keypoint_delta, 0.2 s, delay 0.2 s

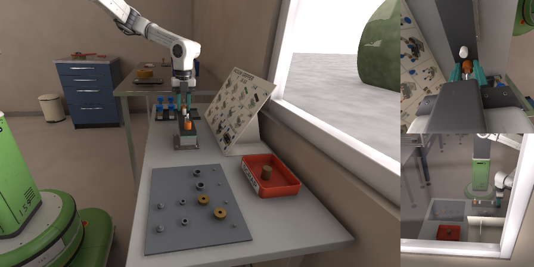R -63 271 776, 0 100 0, -99 0 -16, 29. Base. Camera 395, 2 45 89, 100 -3 0

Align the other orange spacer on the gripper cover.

R499500500472500494529500504 B500500500
